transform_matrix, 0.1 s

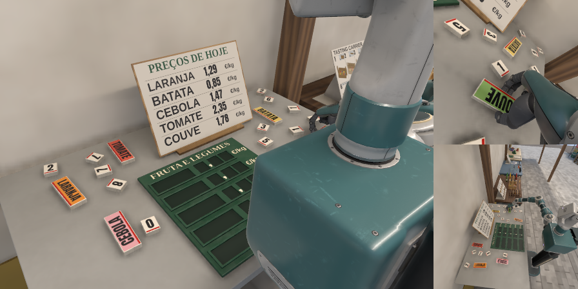R 487 -584 899, 0 1 -100, 99 16 0, 42, tips 15 18 124, 24 75 125, 6 75 125, -10 40 64, -21 39 58. Base. Camera -98 316 1536, 66 -48 -58, -57 -82 3
matrix: -0.159 0.987 0.003 0.487 0.987 0.159 0.006 -0.584 0.005 0.004 -1.000 0.899; gripper: 0.042; thumb: 0.015 0.018 0.124; index: 0.024 0.075 0.125; middle: 0.006 0.075 0.125; ring: -0.010 0.040 0.064; little: -0.021 0.039 0.058
base: 0.000 0.000 0.000

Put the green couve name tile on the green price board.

matrix: -0.172 0.985 0.006 0.486 0.985 0.172 0.003 -0.582 0.001 0.007 -1.000 0.923; gripper: 0.027; thumb: 0.016 0.031 0.122; index: 0.023 0.069 0.124; middle: 0.006 0.069 0.123; ring: -0.010 0.040 0.061; little: -0.020 0.039 0.055
